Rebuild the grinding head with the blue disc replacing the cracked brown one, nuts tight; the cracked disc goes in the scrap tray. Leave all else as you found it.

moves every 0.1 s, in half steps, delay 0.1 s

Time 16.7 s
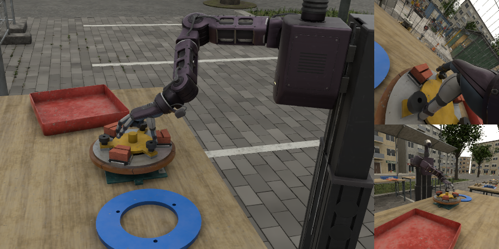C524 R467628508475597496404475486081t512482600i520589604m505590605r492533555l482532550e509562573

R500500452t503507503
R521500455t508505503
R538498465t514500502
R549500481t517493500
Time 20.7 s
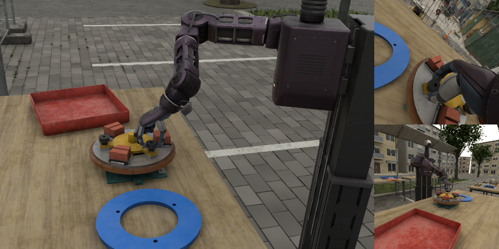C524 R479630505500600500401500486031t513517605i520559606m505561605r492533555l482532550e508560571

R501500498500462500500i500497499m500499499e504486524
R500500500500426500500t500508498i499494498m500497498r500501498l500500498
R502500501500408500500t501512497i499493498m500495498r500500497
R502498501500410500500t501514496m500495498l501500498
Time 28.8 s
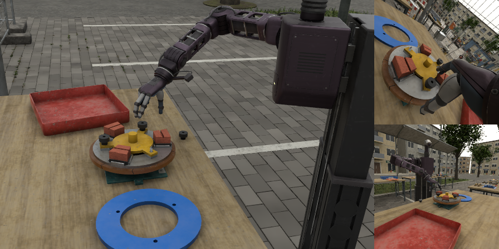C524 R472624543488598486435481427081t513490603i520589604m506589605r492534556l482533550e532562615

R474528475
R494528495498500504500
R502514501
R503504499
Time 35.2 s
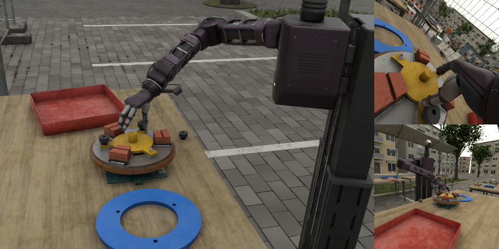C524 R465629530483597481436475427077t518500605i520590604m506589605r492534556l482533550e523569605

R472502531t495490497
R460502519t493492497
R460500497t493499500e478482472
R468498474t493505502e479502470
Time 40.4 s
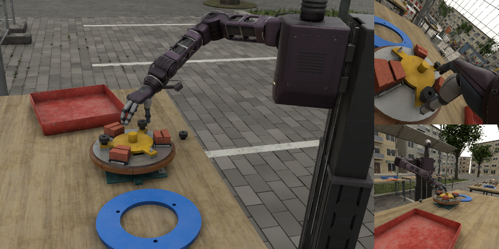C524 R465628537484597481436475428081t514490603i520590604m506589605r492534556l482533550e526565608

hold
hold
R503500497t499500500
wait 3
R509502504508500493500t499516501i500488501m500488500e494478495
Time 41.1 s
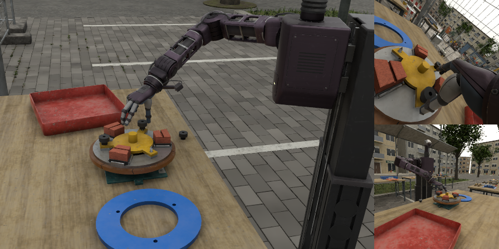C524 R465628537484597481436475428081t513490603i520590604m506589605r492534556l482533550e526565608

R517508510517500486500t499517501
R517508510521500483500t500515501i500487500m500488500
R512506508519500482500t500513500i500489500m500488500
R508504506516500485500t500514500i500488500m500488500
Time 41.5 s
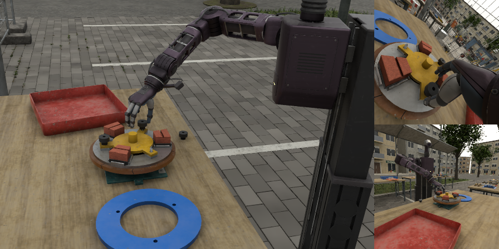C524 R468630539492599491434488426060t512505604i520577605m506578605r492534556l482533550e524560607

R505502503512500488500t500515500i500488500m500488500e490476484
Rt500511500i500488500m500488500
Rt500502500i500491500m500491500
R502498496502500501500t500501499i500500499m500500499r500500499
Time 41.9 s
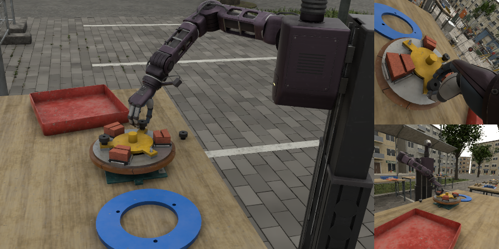C524 R469630540500600499433500425031t513520605i520562605m506563605r492534556l482533550e522555603

R502500496502496501500t501507498i500500499m500501499r500500498l500500498
R501500498502476501500t501510497m500500498r500500497l501500498e501518503
R499500497500456500500t501510498i499498500m499498499e507548510
R499500497500444500500t501511497i499497499m499497499r500500498l501501498e507570508
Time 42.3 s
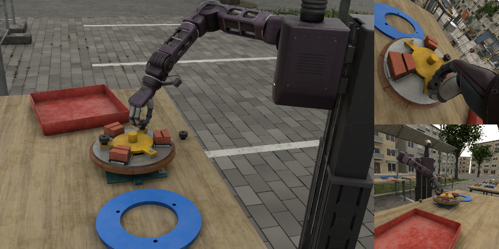C524 R469630540500600501438500421027t513521604i520560605m506561604r492534554l482533548e522556603

R499500497500430500500t501512497i499496499m500496499r500500498
R500500496500416500500r500500498l500500498
R501496494497434501500t500514497i500492499m500493499r500500498l500500498
R501492494497468501500r500500498
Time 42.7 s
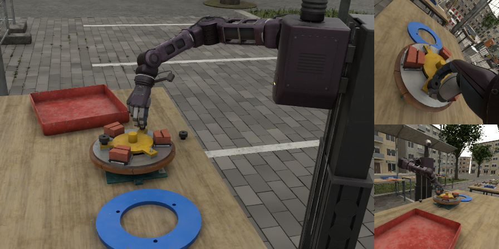C524 R469630541500600501483501401025t514523603i519560604m505561604r492534551l483533546e521569601

R503486495t500515496m500493499r500500498l500500498
R502478496t500517495r500500498l500501498
R502472496t501517495i499492499m500492498r500501498
R501472498i499492498m500491497
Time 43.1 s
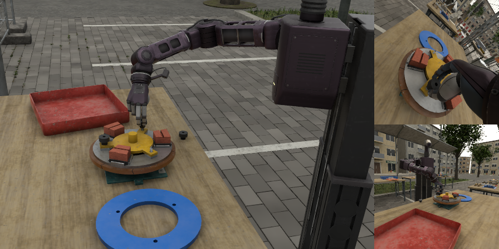C524 R469628540500600500497500400024t512523604i520558605m505560605r492534549l482533544e520570600

R501472498l500501499
R503476499
R503484499t502517495r499501499
hold
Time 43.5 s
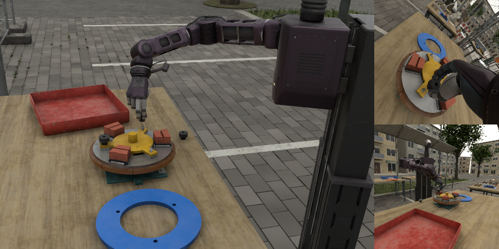C524 R469623540500600500497500400024t512523604i520558605m506560605r492534548l482535543e520567601

hold
R509500515
R515500538e520494529
R524498566e535490547
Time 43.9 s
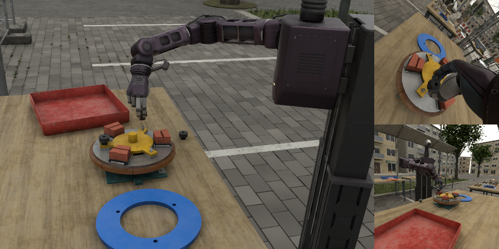C524 R469622541500600500497500400024t512523604i520558605m506560605r491535547l482535543e521567602

R531498585
R537498596
R539498602
R538498604
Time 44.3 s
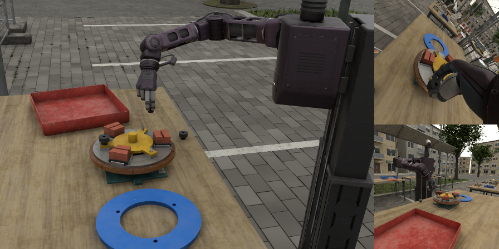C524 R475622559499600500497500400024t512523604i520558605m506560605r491535547l482535543e530566613

R538498604e554492545
R538500604
R536498603
R537500605
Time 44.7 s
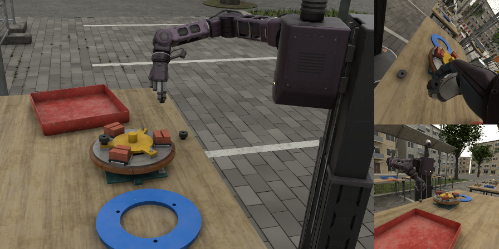C524 R483622581500600500497500400024t512523604i520558605m506560605r491535547l482535543e543566623

R535508600
R532534588
R525564569t503517495m499491497r500501500
R515590540e494530493
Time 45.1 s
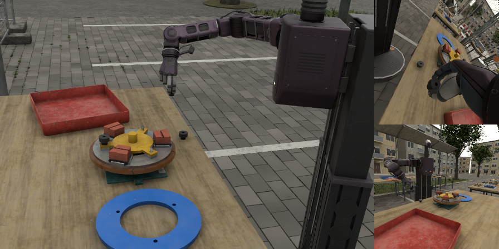C524 R490625603500600499497499400024t512523604i520558605m506560605r491535547l482535543e552567628

R505602513
R503596499
R502580496
R502552496
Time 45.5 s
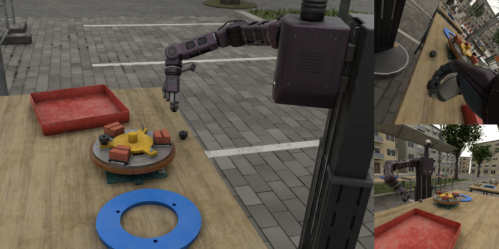C524 R492645608500600499497499400024t514523604i520558605m505559605r491536547l482535543e550575625

R501530498
R501512498
hold
hold
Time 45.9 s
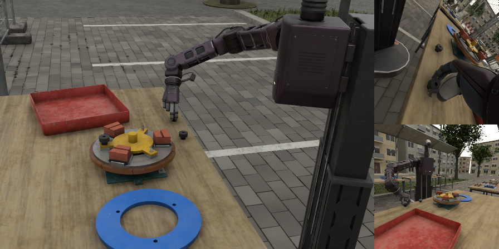C524 R492653608500600500497500400023t514522604i520558605m505559605r491536547l482535543e548580623

hold
Rt500509498i499496499m500496499
Rt499500500i500499500m500499500
Rt500498500i500502500m500502500
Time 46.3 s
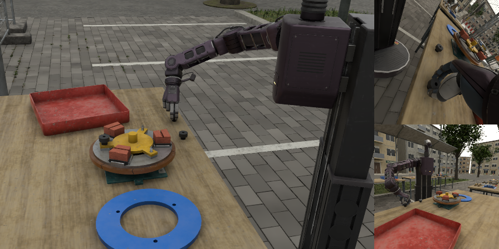C524 R492653608500600500497500400024t514522604i520558605m505559605r491536547l482535543e548580623

Rt500496500i500504500m500504500
R501500498t500489500i500511500m500511500r500500501l500500501
Rt500475499i500523500m500522500r500499504l501498502
Rt499472498i500526499m500526500r500499503l500498504
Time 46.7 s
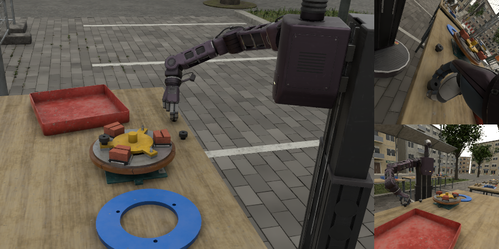C524 R492653608500600500497500400034t514517605i520563605m505564605r491536547l482535543e548580623

Rt499480498m500519500r500498505l500499503
Rr500500503l500500502
Rt500497500r500501503l500501503
Rr500500502
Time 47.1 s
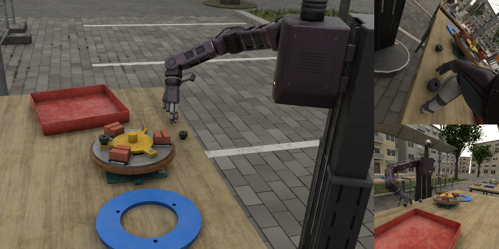C524 R492653608500600500497500400081t513491603i520588604m505589605r491534552l482533546e548580623

Rr500499502l500500501
Rr500499502l501500501
hold
R501490498
R501474498l500499501
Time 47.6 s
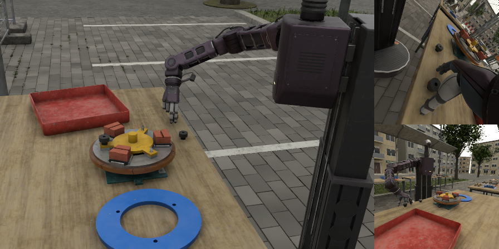C524 R492653608500600500497500400081t513489603i520589604m505589605r491534555l482534549e548580623

R501448498
R501424498e513458519
R499406493
R495400482498502499500
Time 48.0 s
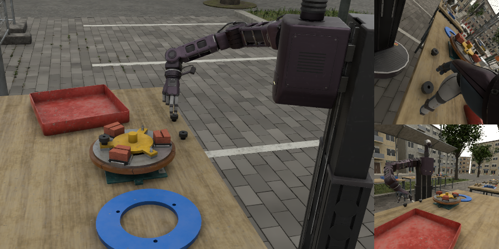C524 R492644608500600500497500400081t513489603i520589604m505589605r491534556l482533550e550575626

R484412464497506501500
R469438437496510500500
R459466417493514501500
R451486407493516501500e465496481
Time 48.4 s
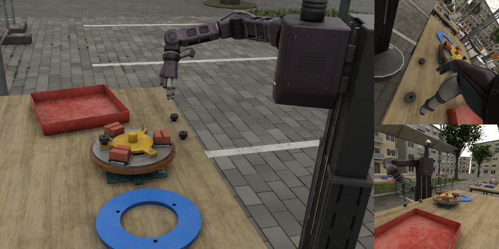C524 R489626601499600498493498400081t513489603i520589604m505589605r491534556l482533550e551568628

R451498405493516501500
R452498403494516504500
R454500404494516504500
R452500403492518503500
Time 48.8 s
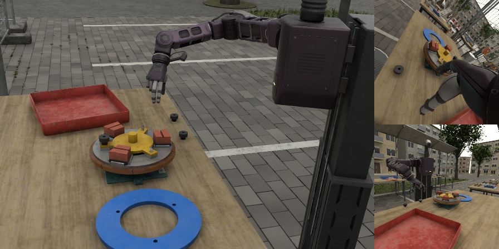C524 R478624581498600494482494402081t513489603i520589604m505589605r491534556l482533550e543568623

R451500405492518503500e453504463
R452498408494516504500e456496462
R453498406494516504500
R454500404494516504500
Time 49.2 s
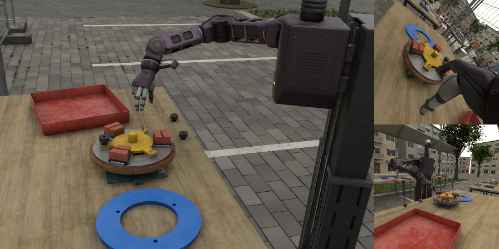C524 R467624562495599489470488405081t513489603i520589604m505589605r491534556l482533550e533569615

R453498406494516504500
R451498405494518504500e453500441
R453498406494518504500e454496437
R453500406494516504500e459500432
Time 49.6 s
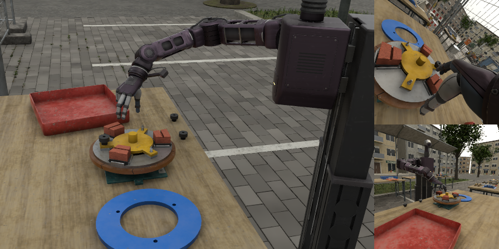C524 R457625542492599486459484410081t513489603i520589604m505589605r491534556l482533550e523570603

R453500406492516503500e459500426
R455500407494516504500
R456500409494516504500
R459504417494514504500
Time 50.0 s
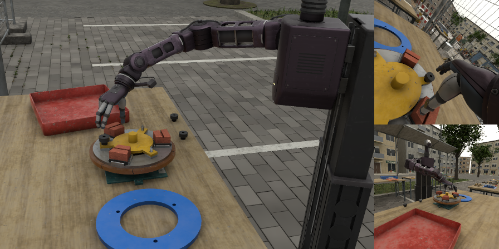C524 R447625522489598482449479417081t513489603i520589604m505589605r491534556l482533550e514569587

R470514440497512503500
R487526472
R498524495
R502514501
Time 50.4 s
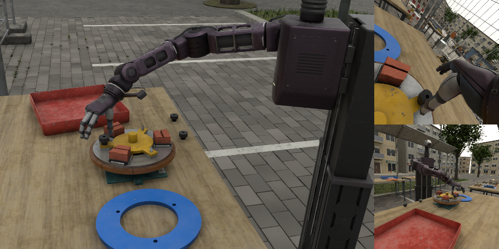C524 R440628509486597480443476422081t513489603i520589604m505589605r491534556l482533550e510573574

hold
hold
hold
R478498494
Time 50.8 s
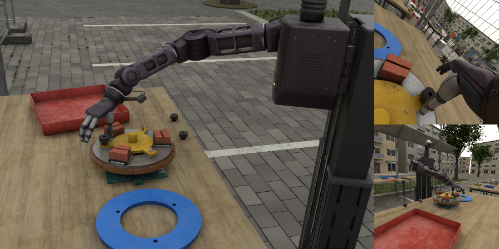C524 R440629509486597480443475422081t513489603i520589604m505589605r491534556l482533550e510574574

R458496487
R463500476
R476500467
R496500461t501505502
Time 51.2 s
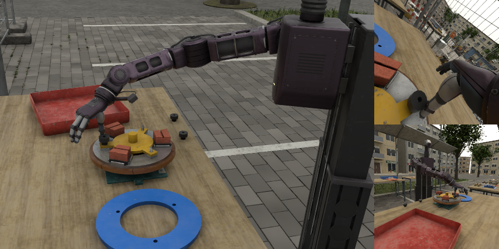C524 R433629507486597480443476422081t511485601i520589604m505589605r491534556l482533550e510578564

R515500458t503506502
R533498467t507506503
R545498479t512503502e498476547
R545500503t514497501e499474555
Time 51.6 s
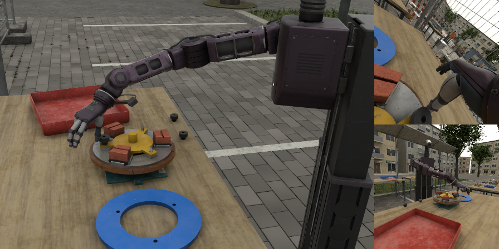C524 R436629500485597480443475421079t505497604i520589604m505589605r491534556l482533550e509577560

R532500526t510493499e504482553
R511500538498500499500t503494498e503496537
R488500536t498495498e504510515
R471500524500500500500t495497499
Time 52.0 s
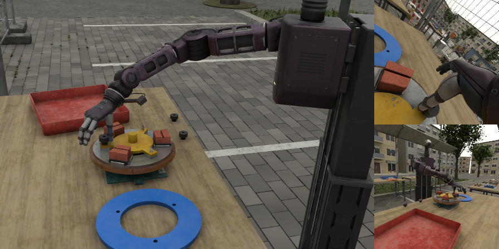C524 R440629505486597479443475422081t521491604i520589604m505589605r491534556l482533550e509573570

R462498511
R462498491t490503501
R473500472t491508502
R495500458t494510503
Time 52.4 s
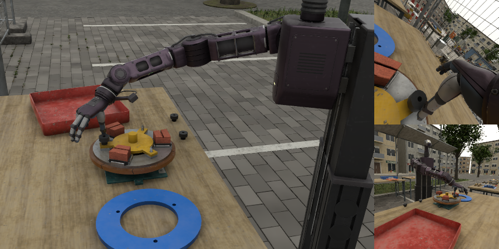C524 R433629507486597480443475422081t513482600i520589604m505589605r491534556l482533550e510577564

R517500455t498511504
R533498467t503509504
R543498483t508505503
R543500502t512499501
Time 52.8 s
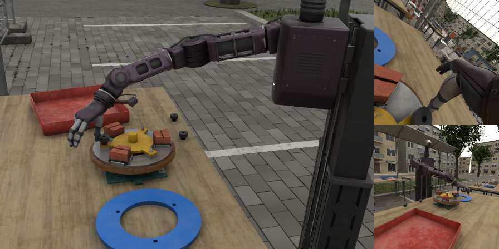C524 R436629500485597480443475421079t502498604i520589604m505589605r491534556l482533550e509577561

R534500522t511493499
R512500536t508488498
R490500540t503485497
R471500530t498486496
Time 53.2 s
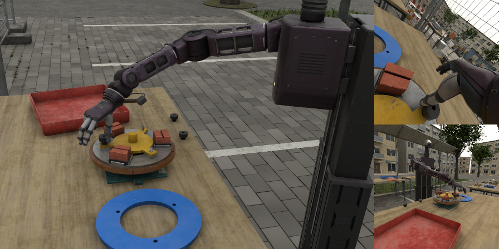C524 R440629504485597480443475422079t521497605i520589604m505589605r491534556l482533550e510574570

R459500516t494489496
R460500495t488496499
R472502474t489504502
R495502458t490508503
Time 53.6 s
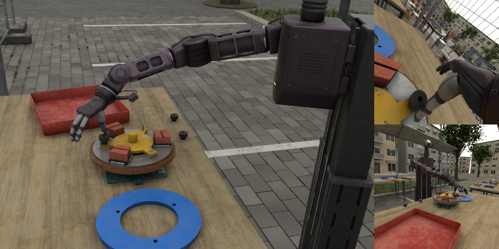C524 R433629507486597480443475422081t517478598i520589604m505589605r491534556l482533550e510578564

R517500455t494512505
R532498464t501513506e498484523
R543500478t509512506
R546502497t515507505
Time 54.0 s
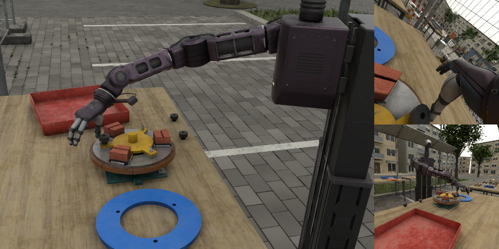C524 R435628502485597480444475421081t494491600i520589604m505589605r491534556l482533550e509576561

R541502512t524500504
R523502526t527490503
R503502532t529479500
R481504531t525470496
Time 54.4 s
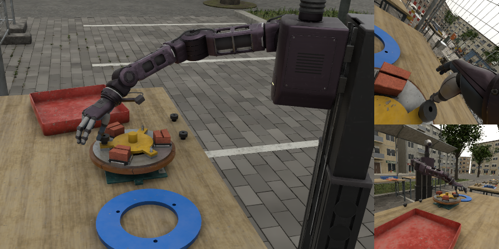C524 R439628504485597479444474421061t509516606i520589604m505589605r491534556l482533550e509573570

R465508523t514465492
R466508506t505461490
R476508489t498462488
R495508478t490465488
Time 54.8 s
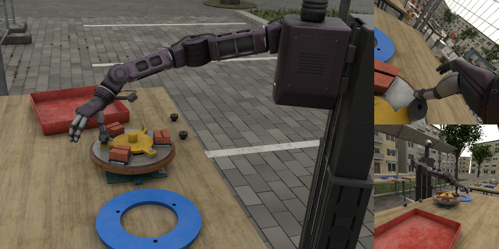C524 R433628504486597479443475422076t538501603i520589604m505589605r491534556l482533550e509577563

R514506475t485471489
R530502483t482480492
R540498494t484489495
R539498511t487497499e498474556
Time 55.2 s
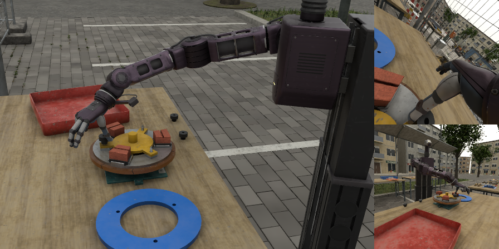C524 R436629500485597480442475422081t526473595i520589604m505589605r491534556l482533550e509577560

R531498523t488508505
R510498531t492515508
R491498533t496515507
R474500523
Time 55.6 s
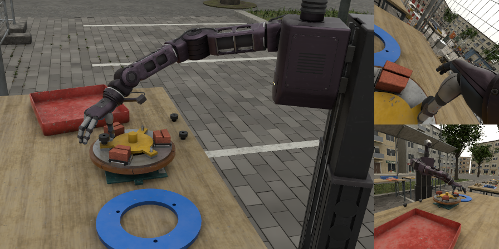C524 R440628505485597480443475422081t513482600i520589604m505589605r491534556l482533550e509573571

R463498509t500506502
R466500489t498506502
R476500471t498507502
R497500459t500507502
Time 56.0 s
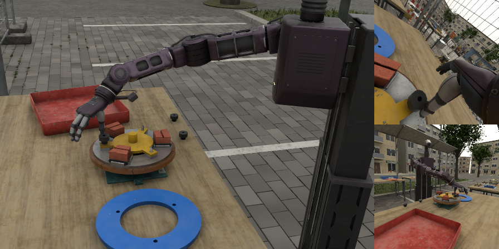C524 R433628507486597480443475422081t511487602i520589604m505589605r491534556l482533550e510577564

R516498457t503507502
R533496467t506505502
R544498481t510501502
R543500502t511495500
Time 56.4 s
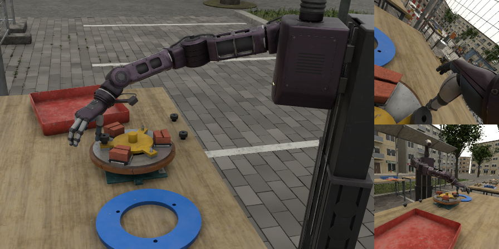C524 R436628500485597480444475421078t507499604i520589604m505589605r491534556l482533550e509577561

R531500523t509492498e502478547
R512500536t505490497
R490498537t500493498
R470500526t497493498
